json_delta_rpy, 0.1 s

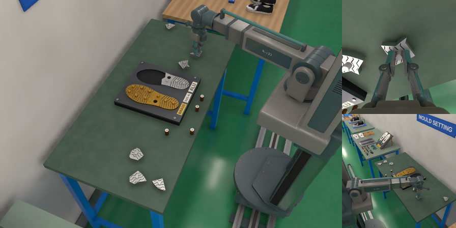R 628 -84 886, 0 0 -100, -30 -95 0, 13. Base. Camera -13 1063 2009, 36 -50 -79, -82 -58 -1

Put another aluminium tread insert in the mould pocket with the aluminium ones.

{"arm": {"position": {"x": 0.0, "y": 0.0, "z": 14.1}, "grip": 0.00}}
